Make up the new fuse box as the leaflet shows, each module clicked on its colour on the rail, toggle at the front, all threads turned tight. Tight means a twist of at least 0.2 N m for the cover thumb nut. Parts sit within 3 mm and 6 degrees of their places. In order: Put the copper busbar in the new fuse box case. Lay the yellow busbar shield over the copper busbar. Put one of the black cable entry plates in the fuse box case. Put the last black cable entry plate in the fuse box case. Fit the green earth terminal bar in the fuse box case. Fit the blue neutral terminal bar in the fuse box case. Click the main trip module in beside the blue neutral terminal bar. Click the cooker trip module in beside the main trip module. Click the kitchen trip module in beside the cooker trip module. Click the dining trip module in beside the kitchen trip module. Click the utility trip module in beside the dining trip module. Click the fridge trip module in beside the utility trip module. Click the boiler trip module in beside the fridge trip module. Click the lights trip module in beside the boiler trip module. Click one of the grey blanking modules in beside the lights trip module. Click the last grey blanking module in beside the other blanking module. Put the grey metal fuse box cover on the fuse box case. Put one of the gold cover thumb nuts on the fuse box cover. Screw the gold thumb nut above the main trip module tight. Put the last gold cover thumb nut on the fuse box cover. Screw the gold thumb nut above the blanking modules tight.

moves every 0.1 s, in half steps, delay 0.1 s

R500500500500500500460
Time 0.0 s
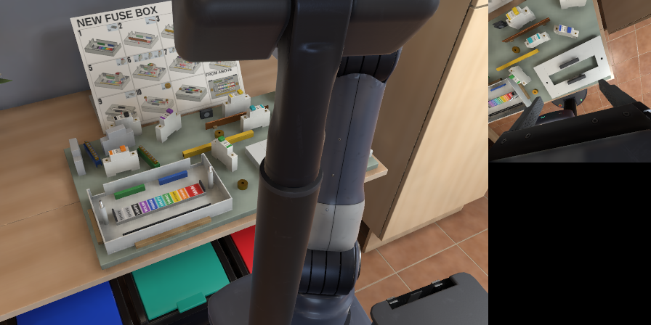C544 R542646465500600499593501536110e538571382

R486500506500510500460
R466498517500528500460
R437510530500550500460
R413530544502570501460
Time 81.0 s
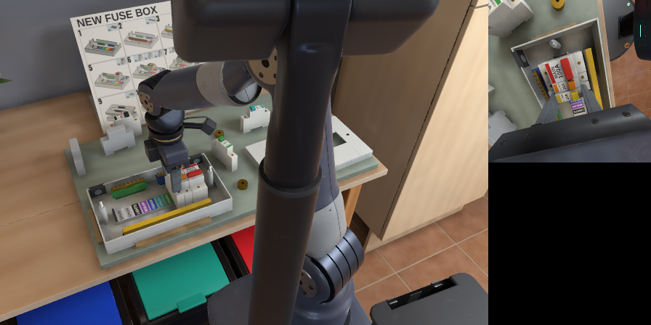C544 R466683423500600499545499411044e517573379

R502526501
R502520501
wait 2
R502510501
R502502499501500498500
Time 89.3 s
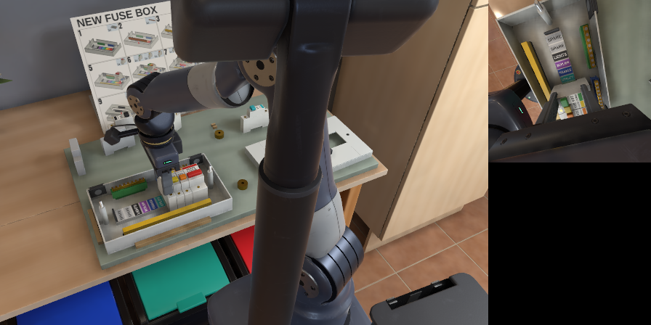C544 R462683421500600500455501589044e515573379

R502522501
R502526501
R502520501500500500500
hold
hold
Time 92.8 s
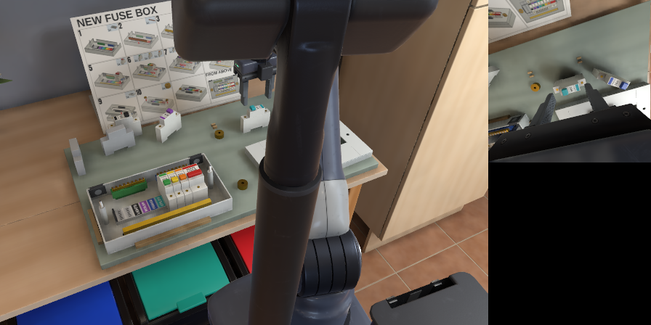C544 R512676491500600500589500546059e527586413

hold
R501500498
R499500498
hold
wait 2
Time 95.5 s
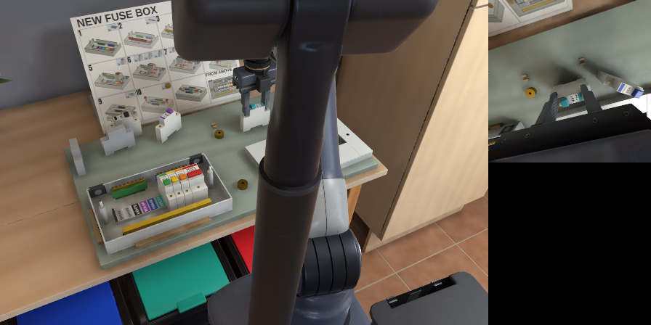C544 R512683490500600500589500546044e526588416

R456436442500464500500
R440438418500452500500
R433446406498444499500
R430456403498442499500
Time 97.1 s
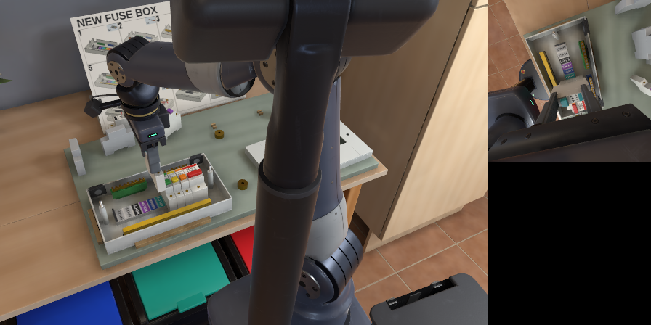C544 R457666418501600499455501589044e520571373

R502562501
R504528501
R502508501
hold
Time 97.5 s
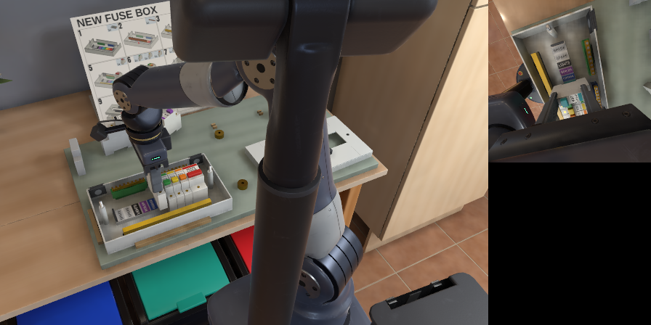C544 R457678418501600499455501589044e515573377

hold
R506508502
R509514505
R507512504
R504508501
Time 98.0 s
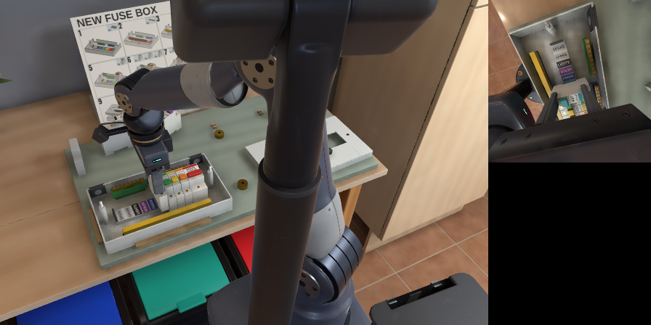C544 R458680419501600499455501589044e514573378

R502508499
R502508499
R502510501
R502510501
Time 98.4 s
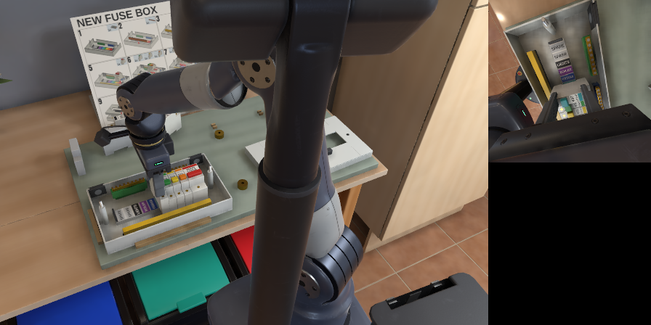C544 R458682419500600499455501589044e513573378

R502514501
R502518499
R502522499
R502526499
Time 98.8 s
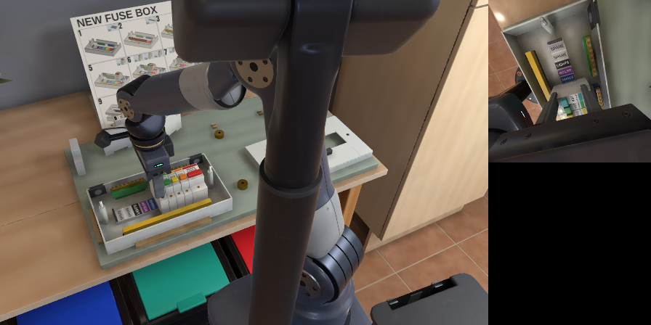C544 R458683419500600499455501590044e512574379

R502520499
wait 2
R502510501
R502502499
R502500499
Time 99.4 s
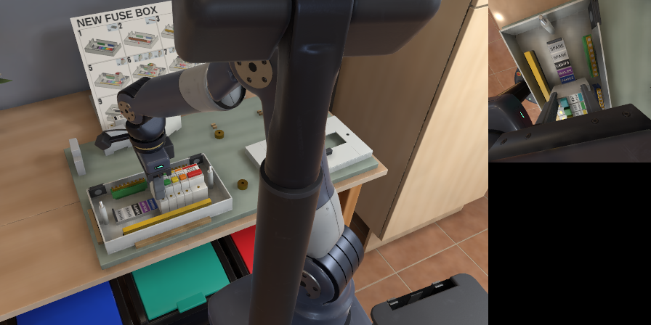C544 R458684419500600500455501590044e512574379

R502500499498500499510
R502500499498500499509
R500500500
hold
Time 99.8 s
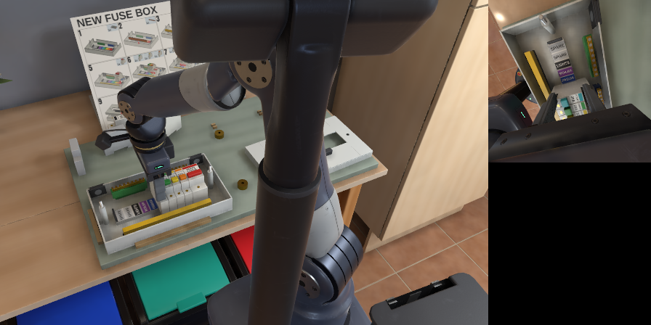C544 R458684419500600499456501590053e512574379

R502496501
R502482501
R504462501
R512438510500508500500
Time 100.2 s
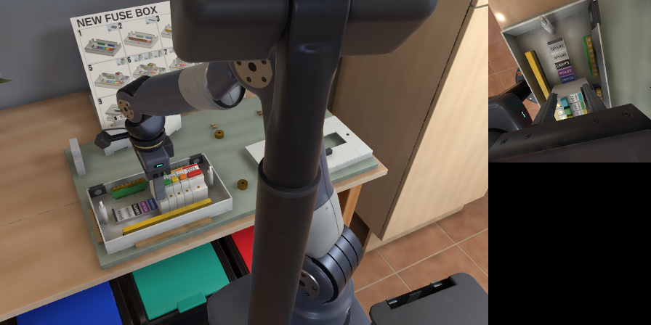C544 R458683419501600499455501590053e513574379

R527424522500520500500
R553438548500540500500
R575464572500558500506
R586482585501566498500
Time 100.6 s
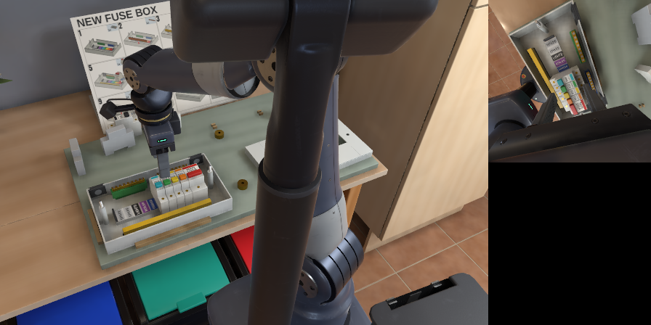C544 R464669424500600499471501596053e520571375

R589486588502568499500
R590492586502568499500
R592496587501570498500
R589498588501570498500
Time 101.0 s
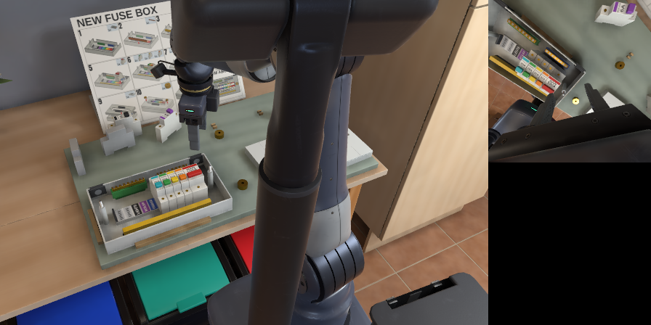C544 R482666443500600499520501598059e525571379

R589502588502570501500
R590504586502568501500
R592506587501570498500
R588508586501568498500
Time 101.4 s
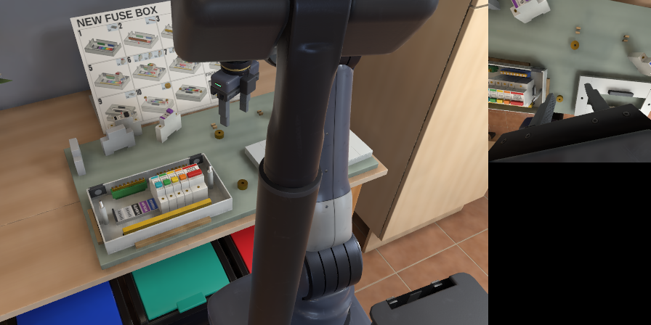C544 R501666462499600499567501574059e527573389

R587510587502568499500
R589512588502570499500
R588516586502568501500
R585524583502566501500
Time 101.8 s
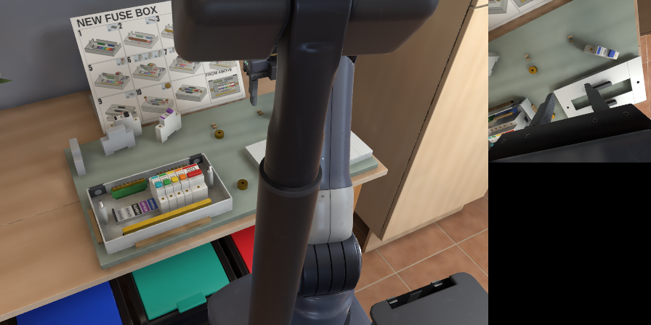C544 R520667481500600499595500531059e531579402

R575530573501560498500
R550532550501540498500
R528532525502520501500
R510520507502508501500
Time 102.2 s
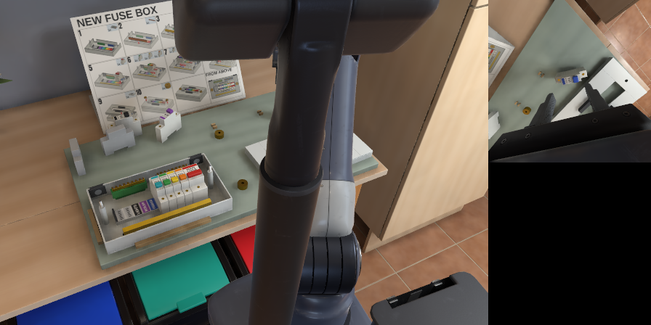C544 R535673495500600499600500492059e536587416

R502508501
hold
hold
R500524500
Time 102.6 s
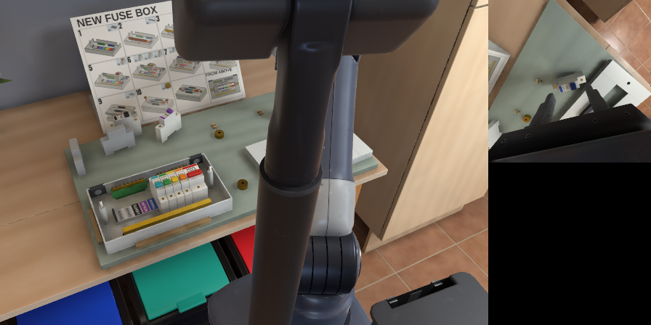C544 R537676497500600500599500486059e537588418

R500548500
R500546500
R501530498
R501514498
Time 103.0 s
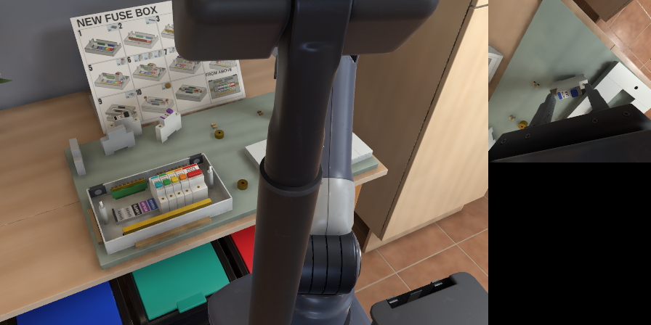C544 R537684497500600499599500486059e537590420

hold
hold
R501498498500500500460
R501498498500500500460
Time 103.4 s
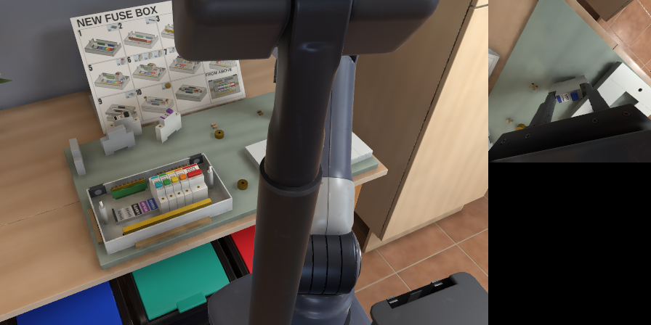C544 R537686497500600500599500486058e537591421

R501498498500500500460
R501500498500500500460
R501500498500500500490
R501498498500500500490
R501498498500500500490
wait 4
R501480498
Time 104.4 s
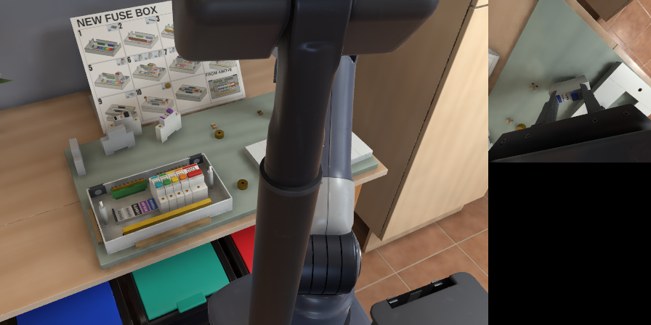C544 R537686497500600499599500486044e537591421

R495460495
R476442474500508500500
R452436451500516500500
R432442431500522500500
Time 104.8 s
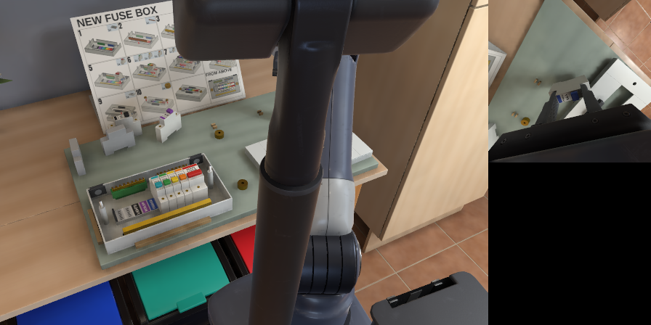C544 R535679495500600499599500484044e536588417

R419454419500526500500
R414464415500528500500
R411468412500530500500
R411470410499530502500
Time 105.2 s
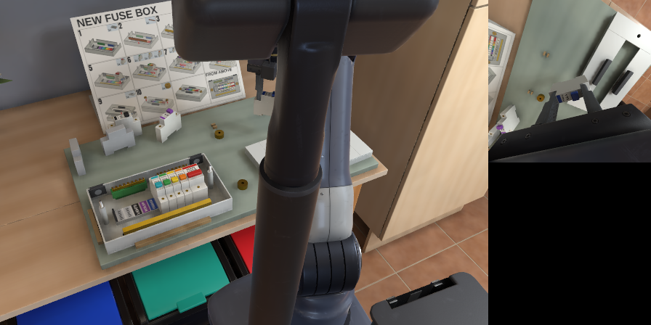C544 R520669481500600500595500468044e530578401

R411470410499530502500
R411474410499530502500
R411476412500530500500
R409478411498532499500
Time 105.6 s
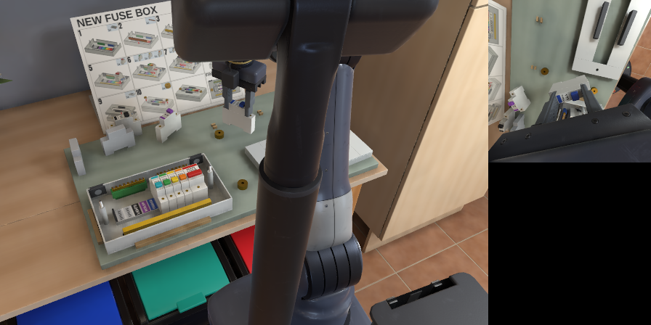C544 R499662460500600500584500445044e527573386

R409480411498532501500
R410482414499530502500
R411484412499530502500
R411488412499530502500
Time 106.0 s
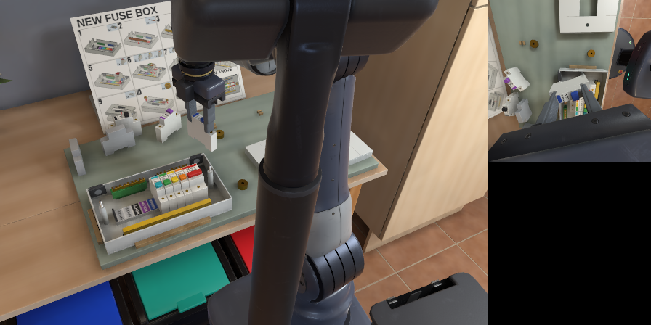C544 R478658441501600500569499427044e525571376

R411492412499530502500
R412506416499528502500
R423528428498526501500
R453568455498516501500
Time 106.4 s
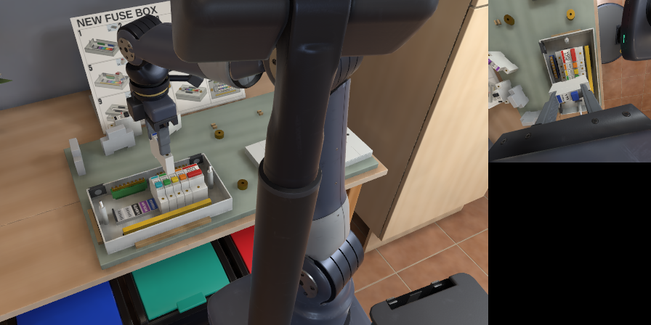C544 R462657424501600500553500415044e522571373

R485598485
R500590500
R503560503500500500500
R504528501
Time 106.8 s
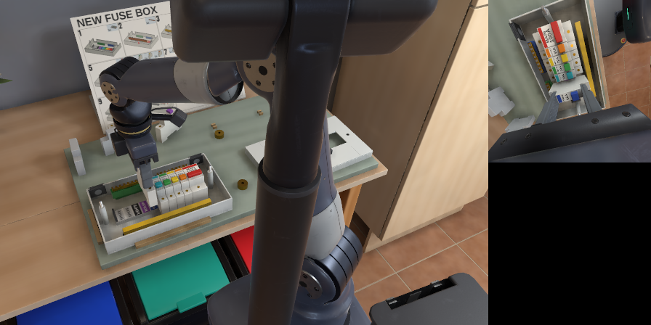C544 R453674416501600499545499411044e514573376

R502508501
hold
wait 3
R504498501
hold
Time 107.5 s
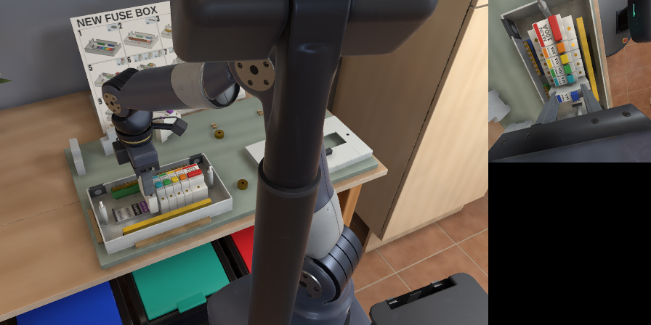C544 R453678416501600499545499411044e512573377

hold
hold
R507506504
R511512505
R508512502
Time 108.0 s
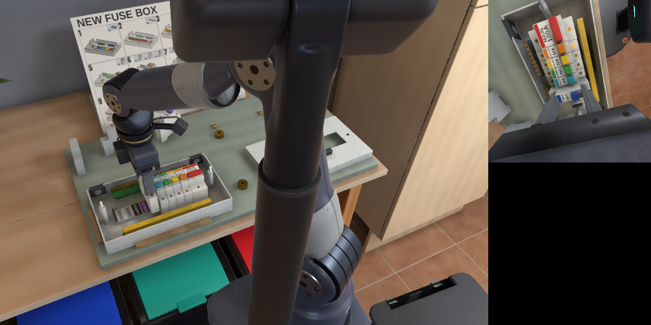C544 R453678416501600499545499411044e512573378

R504508501
R502508501
R502508501
R502510499
